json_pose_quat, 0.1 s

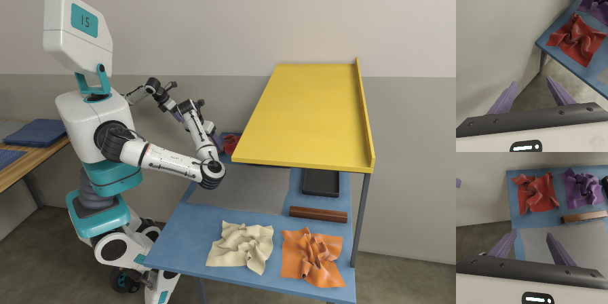R 460 -85 119, 43 20 -88, 42 -91 0, 80. L 471 221 119, 46 0 -89, 0 -100 0, 80. Base. Camera -113 -1205 841, 43 74 -52, 83 -55 -9
{"right": {"position": [0.460, -0.085, 0.119], "rotation": [0.051, -0.948, -0.209, -0.236], "gripper": 0.080}, "left": {"position": [0.471, 0.221, 0.119], "rotation": [0.000, 0.971, 0.002, 0.239], "gripper": 0.080}, "base": [0.000, 0.000, 0.000]}

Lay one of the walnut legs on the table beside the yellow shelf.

{"right": {"position": [0.459, -0.086, 0.119], "rotation": [0.051, -0.947, -0.209, -0.237]}, "left": {"position": [0.471, 0.220, 0.119], "rotation": [0.000, 0.971, 0.001, 0.240]}, "base": [0.005, 0.000, -0.060]}
